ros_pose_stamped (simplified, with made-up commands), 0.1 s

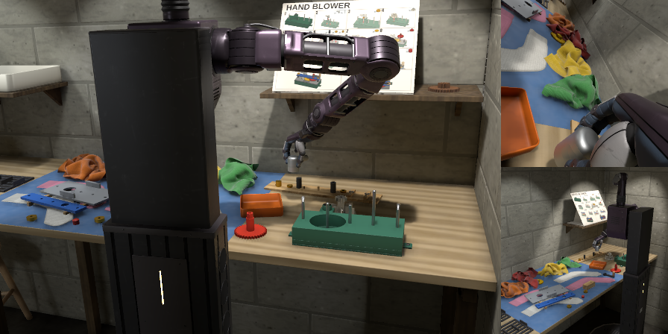R 352 -229 135, 8 11 -99, 61 78 14, 26, tips 12 21 104, 20 59 105, 6 59 105, -8 35 47, -18 35 43. Base. Camera -1122 -453 579, 93 23 -29, 23 -97 -4
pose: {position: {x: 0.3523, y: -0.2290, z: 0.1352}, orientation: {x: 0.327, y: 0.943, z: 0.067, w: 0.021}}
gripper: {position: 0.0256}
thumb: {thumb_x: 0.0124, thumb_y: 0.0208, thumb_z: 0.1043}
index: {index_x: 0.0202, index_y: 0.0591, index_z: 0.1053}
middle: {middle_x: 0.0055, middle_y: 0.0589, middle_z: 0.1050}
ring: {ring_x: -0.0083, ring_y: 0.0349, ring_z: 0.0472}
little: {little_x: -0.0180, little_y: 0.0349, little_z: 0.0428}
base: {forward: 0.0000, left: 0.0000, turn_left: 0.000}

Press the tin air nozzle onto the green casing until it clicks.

pose: {position: {x: 0.3383, y: -0.2347, z: 0.1382}, orientation: {x: 0.288, y: 0.955, z: 0.067, w: 0.017}}
gripper: {position: 0.0108}
thumb: {thumb_x: 0.0165, thumb_y: 0.0535, thumb_z: 0.0901}
index: {index_x: 0.0178, index_y: 0.0419, index_z: 0.1002}
middle: {middle_x: 0.0046, middle_y: 0.0414, middle_z: 0.0981}
ring: {ring_x: -0.0088, ring_y: 0.0345, ring_z: 0.0474}
little: {little_x: -0.0177, little_y: 0.0349, little_z: 0.0427}
base: {forward: -0.0001, left: 0.0000, turn_left: 0.000}
